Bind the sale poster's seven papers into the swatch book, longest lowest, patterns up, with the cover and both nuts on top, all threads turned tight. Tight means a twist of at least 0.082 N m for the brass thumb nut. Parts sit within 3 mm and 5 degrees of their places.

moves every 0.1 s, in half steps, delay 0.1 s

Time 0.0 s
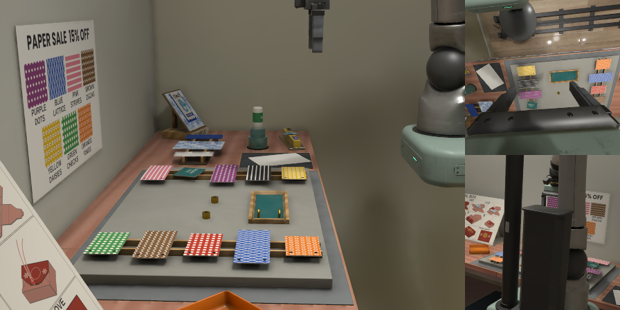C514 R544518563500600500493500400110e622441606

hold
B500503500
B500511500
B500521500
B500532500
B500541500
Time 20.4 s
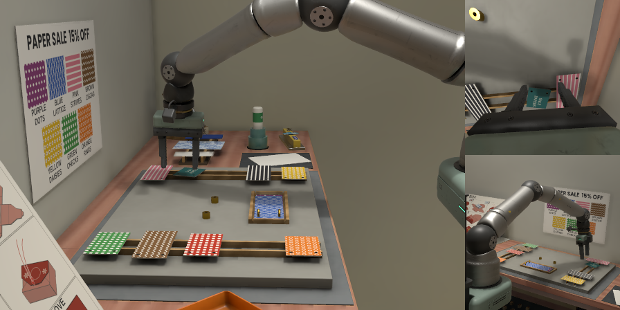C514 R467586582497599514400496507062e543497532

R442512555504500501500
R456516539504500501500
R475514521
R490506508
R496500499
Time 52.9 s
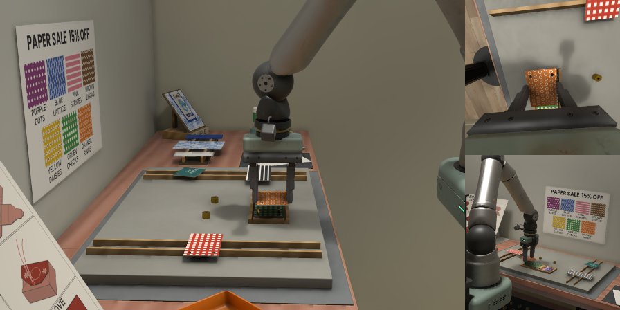C514 R518588521500600499400500508055e575461499

R495514517
hold
hold
R500500500
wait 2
R500506500
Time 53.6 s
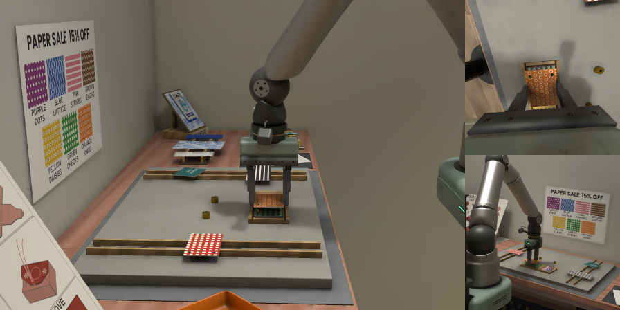C514 R517591525500600500400500507055e572463502

R500512500503500500500
R501510501513500498500
R500502500521500498500
R500498500520500499500
R499498501513500501500
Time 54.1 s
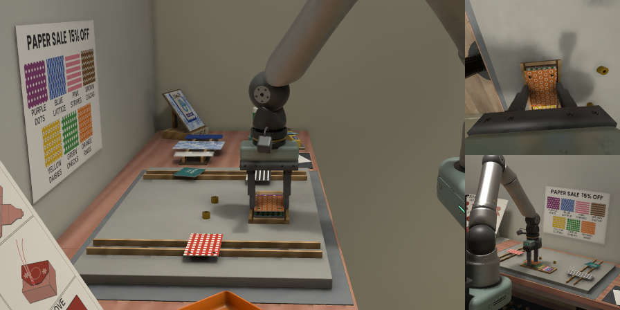C514 R518592525501600508400500507055e571466496

R499500501506500500500
hold
R500500500
hold
hold
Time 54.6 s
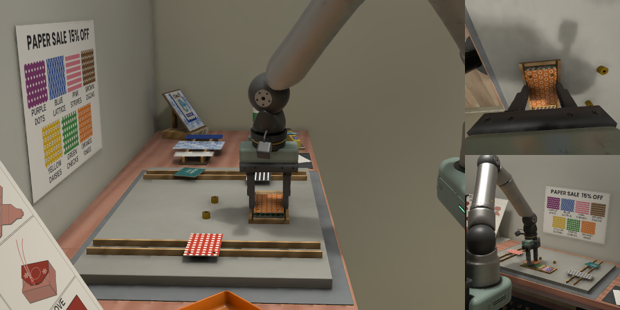C514 R517592525501599514400500508055e572467491

R500500500500500500507
hold
hold
hold
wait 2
R500488500
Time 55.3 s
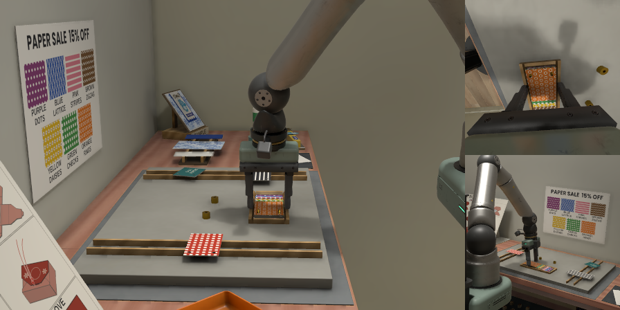C514 R517592525501599514400500508062e572467491

R499474504
R487474523500502500500
R471480544497506500500
R455488567494508500500
R448494580494508500500
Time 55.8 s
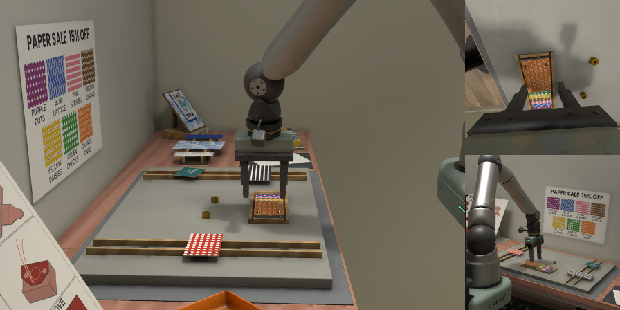C514 R514587530501599513400500510062e572466494

R445498587494510500500
R445500587496510502500
R445500587496510502500e453538549
R443500586496510502500
R443500586496510502500
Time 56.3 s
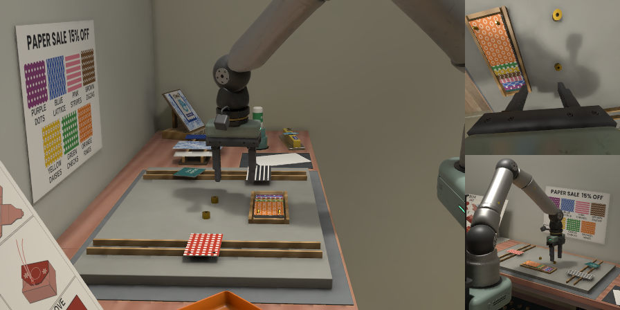C514 R499586553502600508402500519062e559473509

R445500587496510502500
R445500587494510503500
R443502586494510503500
R443504586496510502500
R446506583496510502500
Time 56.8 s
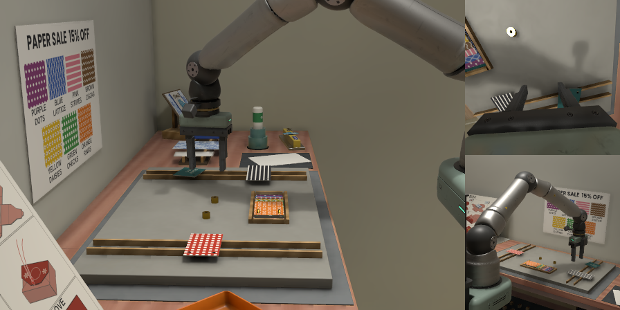C514 R484586577501600503404500528062e548487527

R456510569497508503500
R468514550497506503500
R481512524
R495506509
R500502500
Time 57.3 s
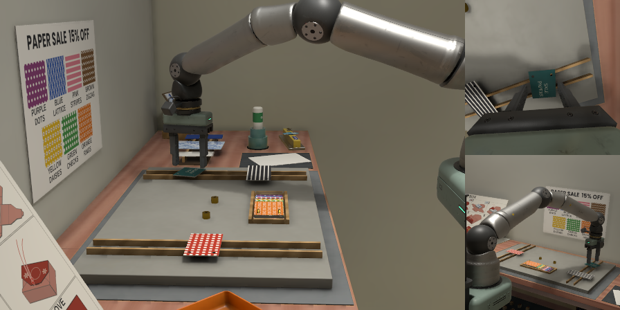C514 R474589593501600500406501534062e543501542

hold
hold
hold
R500510500
R501522499
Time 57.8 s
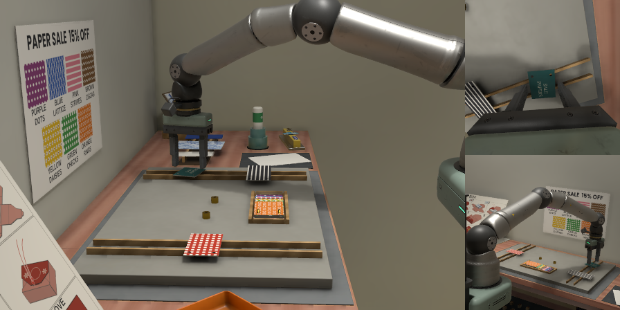C514 R474589593500600500406500534062e543501542

R501520499
R500510500
hold
hold
hold
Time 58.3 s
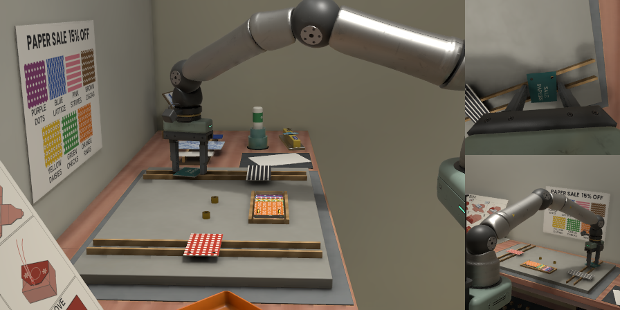C514 R474593593500600500406500534062e542503542

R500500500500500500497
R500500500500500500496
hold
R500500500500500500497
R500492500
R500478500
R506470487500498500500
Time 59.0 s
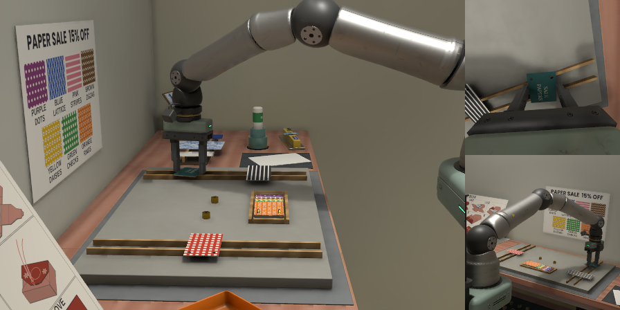C514 R474592593500600500406500534057e542503542

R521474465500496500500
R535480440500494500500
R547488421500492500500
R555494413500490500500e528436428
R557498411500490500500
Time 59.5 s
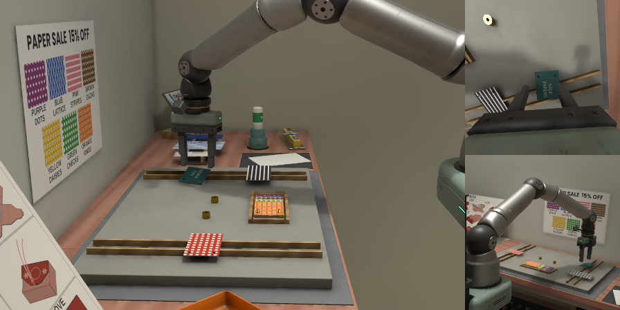C514 R481587581500600500405500530055e547489532

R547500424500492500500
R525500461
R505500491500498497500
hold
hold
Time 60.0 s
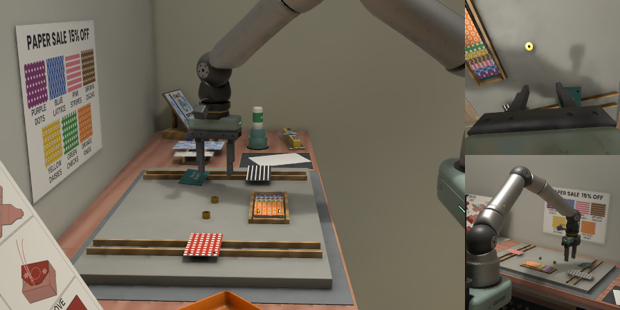C514 R490586566500600500403500524055e553480521

R496500504503500500507
R473502530514502502500
R449506556524504503500
R439514566528504499500
R442518564528502496500
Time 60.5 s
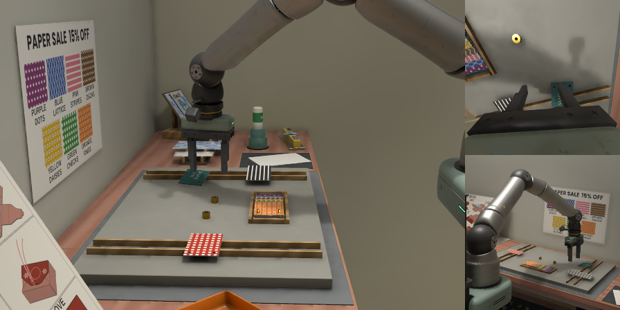C514 R485587572499599510403497525062e549485520

R465516538520502496500
R488510513
R499502501
hold
hold
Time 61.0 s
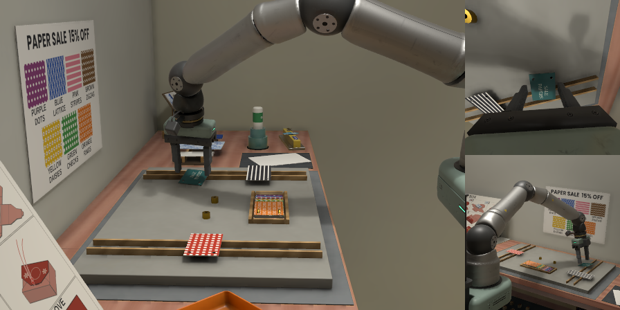C514 R477590581502597524404496526062e543496520

hold
hold
hold
R501500499
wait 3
R500516503499500501500
R499528507499502501500
R500524508
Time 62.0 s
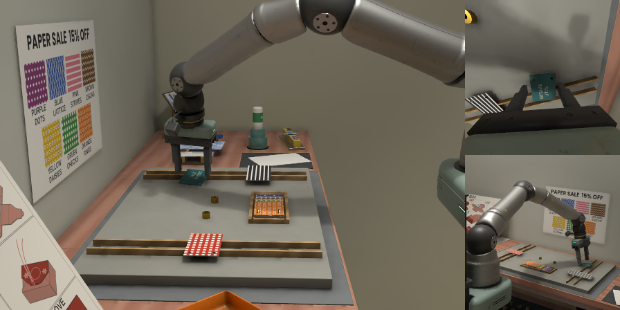C514 R477591581501597523404495526062e543496520

R499512504
hold
R500502500
hold
hold
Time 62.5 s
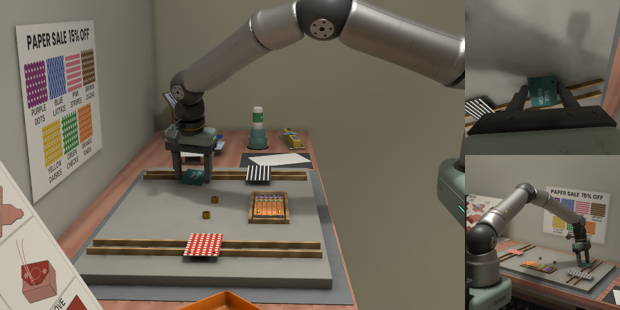C514 R477595582501597523404495527062e542498521

R500500500500500500497
R500500500500500500496
hold
R500500500500500500497
R500498500497500500500
R500490497486500501500
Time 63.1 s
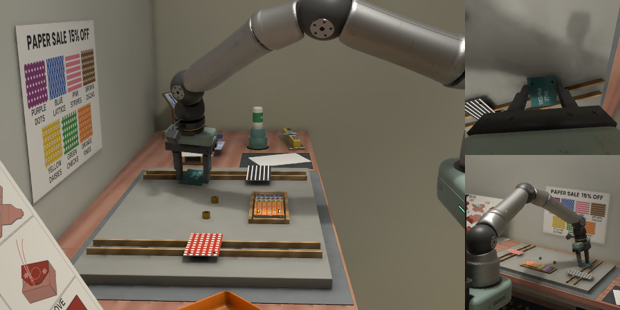C514 R477595582501597523404495527057e542498521

R500482494476500503500
R501478493470502503500
R502478489472500501500
R514476472483498501500
R530474452494496500500
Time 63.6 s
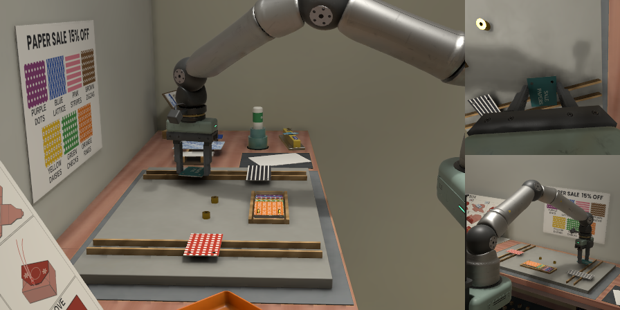C514 R477590580500600502404500528057e544494531

R546482429497494500500
R556492418500492500500
R560496411500490500500
R561498409500490500500
R561500412500492497500e541456443
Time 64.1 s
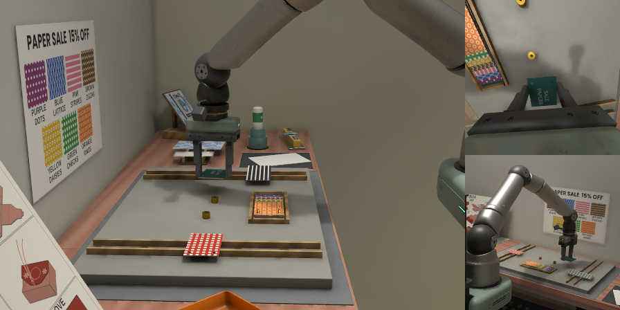C514 R491586559499600500402499521057e553479519

R560500411500492497500e543462444
R560500411500490500500
R561500412500490500500
R561502409499492499500
R557506414499492499500
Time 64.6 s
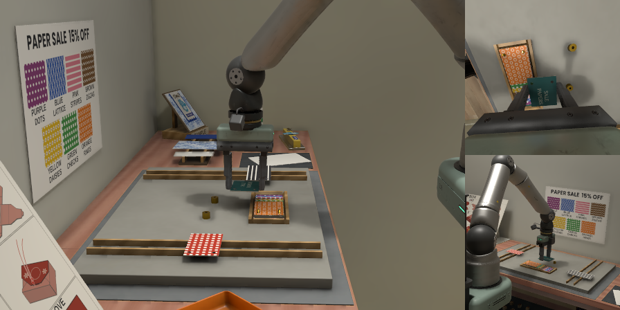C514 R508586534499600500401499512057e566467506

R548512433501492499500
R535516450501494499500
R516514474
R505508491
hold
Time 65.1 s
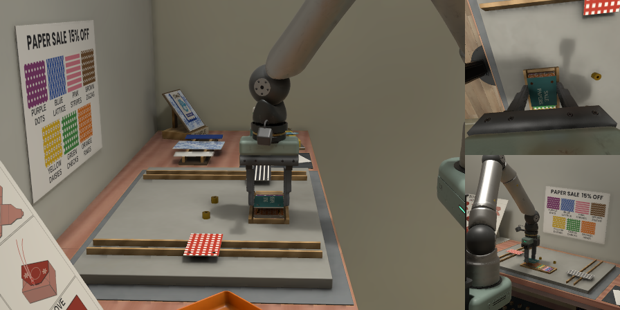C514 R517590520500600500400500508057e573463499

hold
hold
R499506501
R499510501
R499510501
R500508500
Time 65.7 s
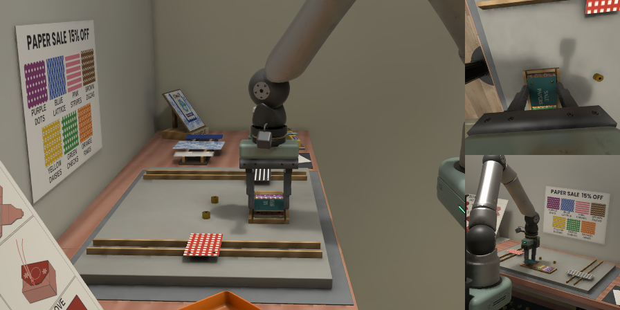C514 R517591520500600500400500507057e572464499

hold
R500502500
hold
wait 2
R500500500500500500505
hold
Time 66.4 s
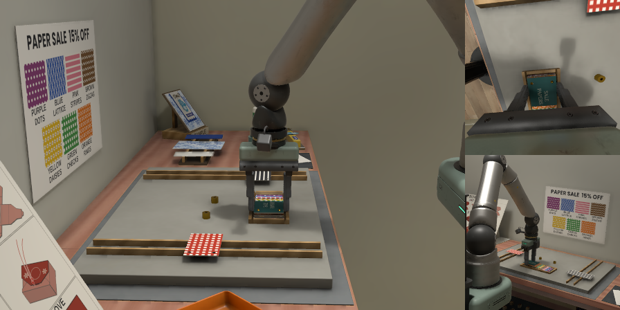C514 R517592520500600500400500508057e572464499

hold
hold
R500494500
R500482500
R501478501
R501488501
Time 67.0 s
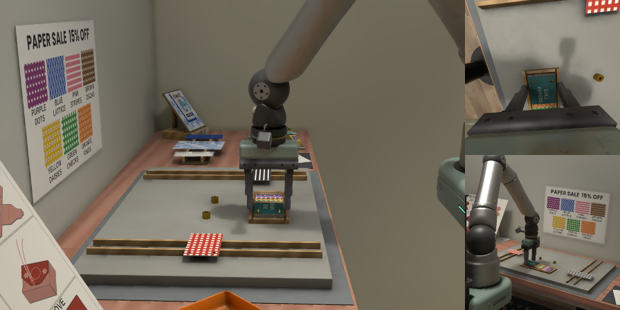C514 R517590520500600500400500508062e573463499

R500496500
hold
hold
hold
R489498501500474500461
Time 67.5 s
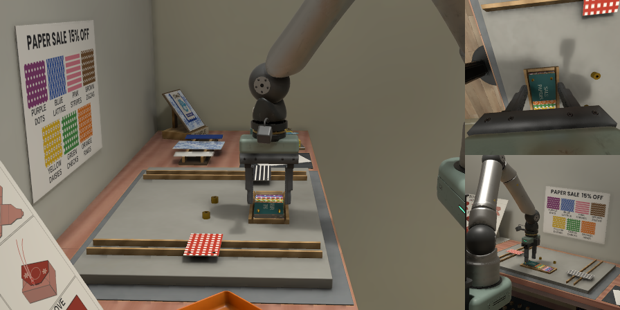C514 R517589521500600500400500508062e574462499

R479494500500446500500
R469492501500424500500
R465492500500410500500
R460492502499404499500
R459494500499400499500
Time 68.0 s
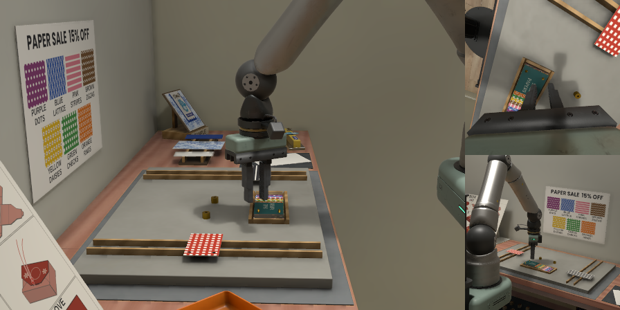C514 R510587521500600500415500447023e571463504

R460498502500400500500
R462500500500402500500
R462500500499402501500e479514526
R459502500499402501500e477516528
R462504500500402500500
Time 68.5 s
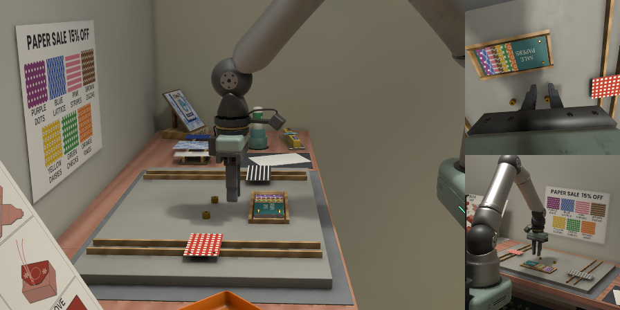C514 R499586521500600500493500400023e565466514

R460506502500402500500
R459510500500400500500
R462514500500404500500
R470514500500422500500
R479512500499444501500
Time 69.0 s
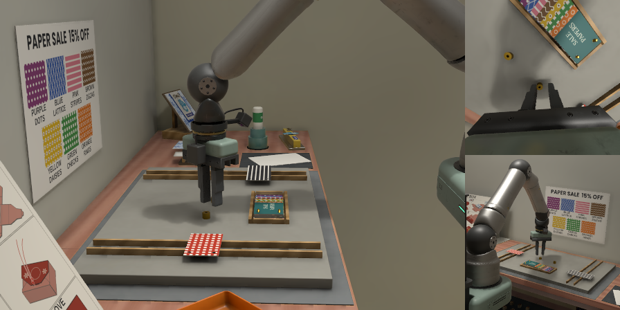C514 R488589521501600500575499434023e558472523

R487510499499472501500
R496506502501492501500
hold
R501502499500500500500
hold
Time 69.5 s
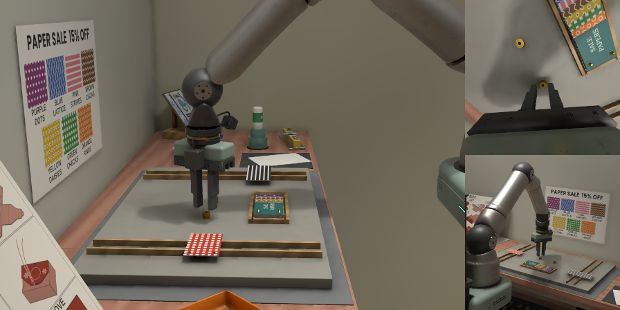C514 R486591521500600500586500449023e556475526

hold
R501512501
R503524503
R501522501
R500510500
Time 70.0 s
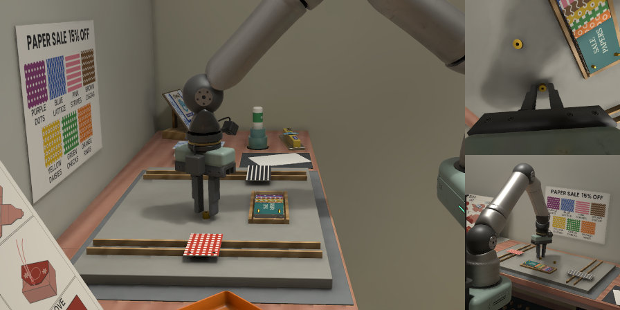C514 R487594521500600500586500449023e555476526

hold
hold
hold
R500500500500500500493
hold
R500500500500500500494
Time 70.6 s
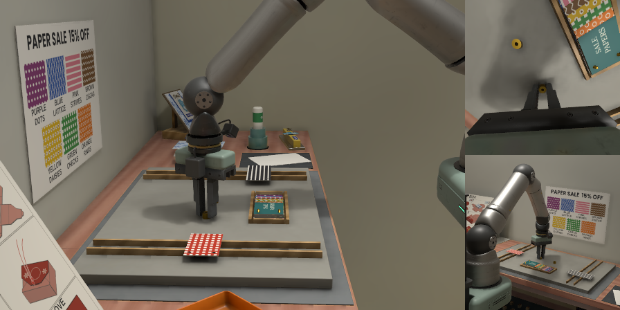C514 R486595521500600500586500449016e554477526

hold
R500500500500500500495
hold
R500490500500500500495
R500472500
R507464498500488500500
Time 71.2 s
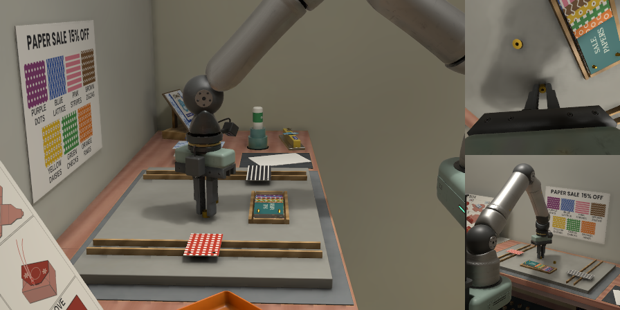C514 R487593521500600500586500449014e555476526

R518470498500464500500
R530480497500436500500
R538482497500416500500
R544484494500406500500
R545490492499402499500
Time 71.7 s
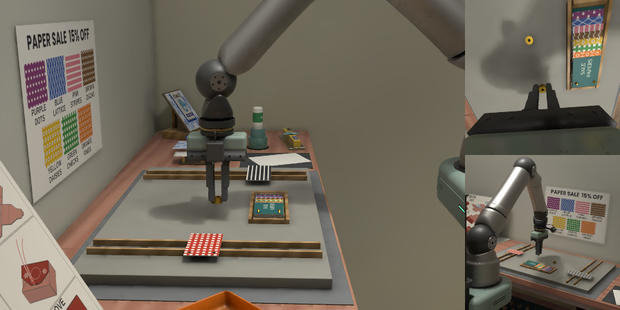C514 R494586520500600500600500500014e561469530

R544496494499402499500
R545498495500400500500
R546498494500400500500
R546500494500402500500
R544502494500402500500e519488523
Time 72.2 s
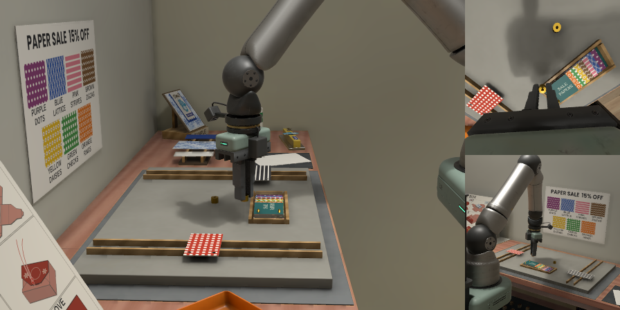C514 R506585519500600500558500581014e567464539

R544502494500402500500
R545506495500402500500
R545508495499402499500
R541508494499412499500e508510553
R531508496500434500500e503520562
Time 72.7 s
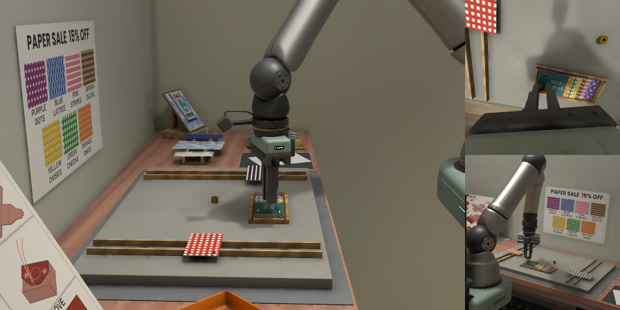C514 R519587517500600500470500595014e572462547

R520508499500458500500e498522550
R507508498e496516529
R501506499e494510513
R500504500500500500500e496504504
Re499502501
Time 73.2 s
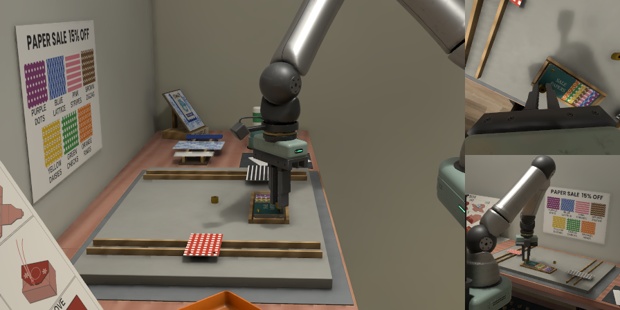C514 R522588517500600500446500584014e572466558

R500500500
hold
hold
R500504500
R500508500e493512510
R500510500e491516516
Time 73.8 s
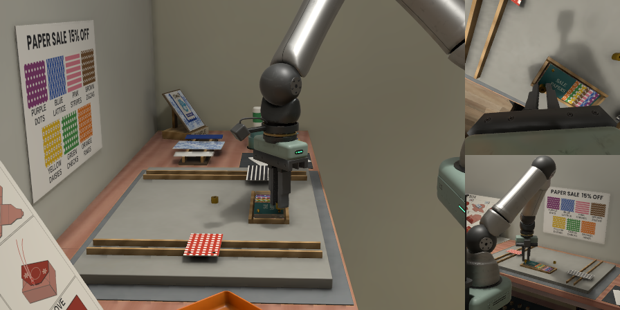C514 R522589517500600500446500584014e572466558

R499510501e492514512
Re495510506
hold
hold
R500502500500546500500
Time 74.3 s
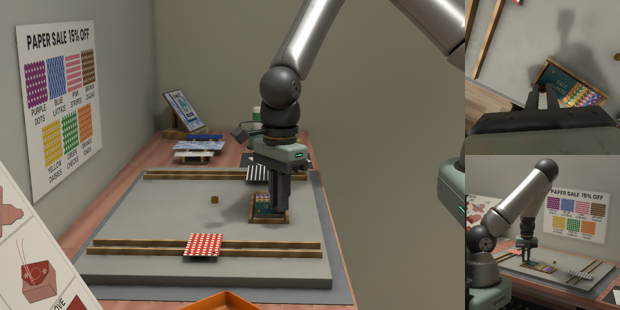C514 R522590517500600500446500584014e570469561

R500502500500590500500
R500502500500606500500
R500502500500608500500
R500502500500608500500
R500502500500608500500
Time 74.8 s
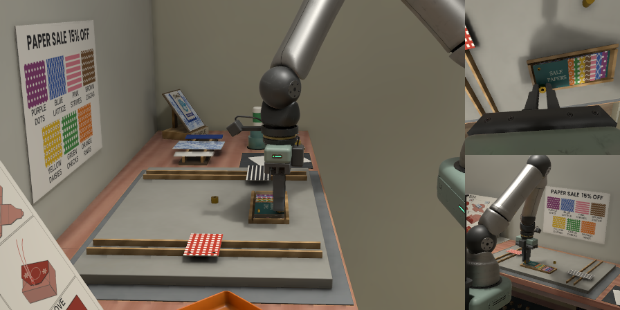C514 R522590517500600500527500596014e571464552

R500502500500608500500
R499502499500606500500
R500502497500606500500
R500502497500608500500
R500502500500608500500
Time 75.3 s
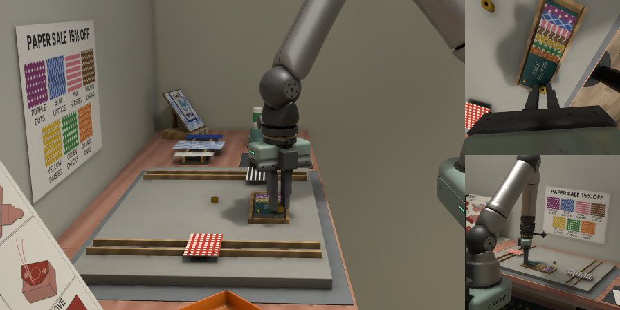C514 R522590517500600500596500528014e572460541

R500502500500608500500
R499502499500606500500
R499502499500606500500
R499502499500608500500
R499502499500606500500
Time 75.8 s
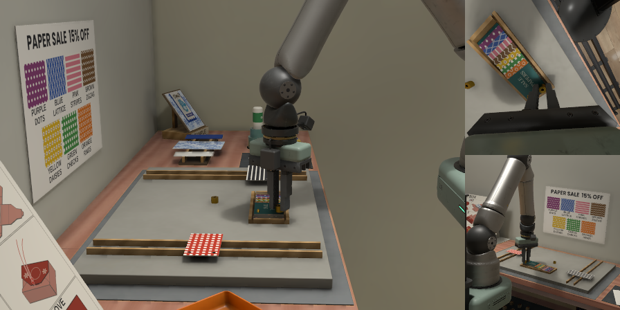C514 R522590517500600500574500433014e573458530

R499502499500606500500
R499502499500608500500
R499502499500608500500
R499502499500606500500
R499502499500606500500
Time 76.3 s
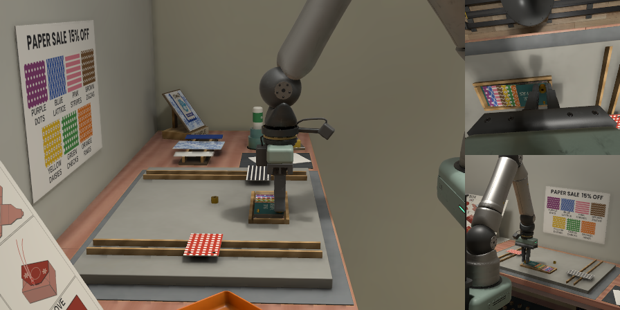C514 R522590517500600500482500402014e574458520

R499502501500608500500
R499502501500608500500
R499502501500608500500
R500502500500606500500
R500502500500606500500
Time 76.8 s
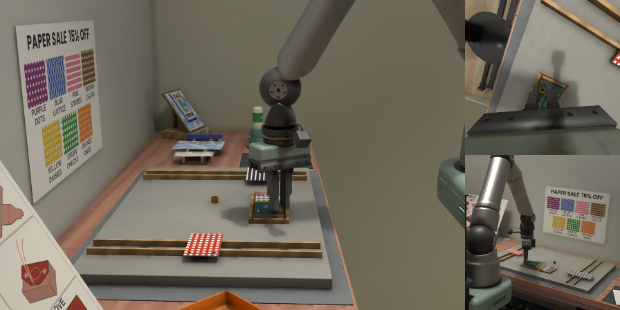C514 R522590517500600500407500464014e575458510

R500502500500606500500
R500502500500606500500
R500502500500608500500
R500502500501608499500
R500502500501608499500
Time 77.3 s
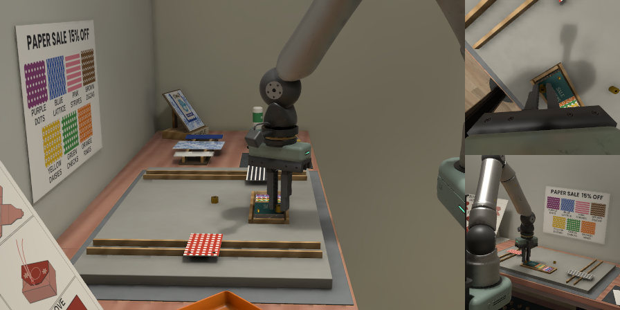C514 R522590517500600500421500561014e576461500

R500502500500606500500
R500502500500606500500
R500502500500606500500
R500502500500606500500
R500502500500600500500e502528450
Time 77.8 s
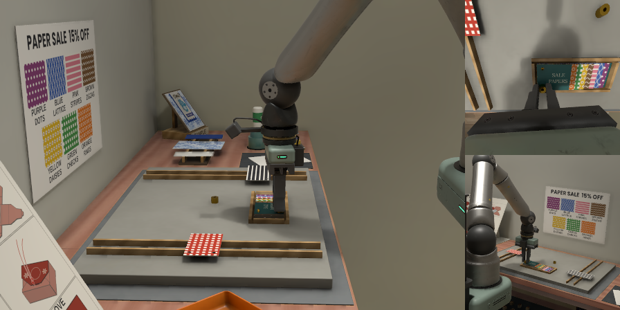C514 R522590517500600500510500600014e576465488

R501502499500562500500
hold
hold
hold
R500502500500500500510
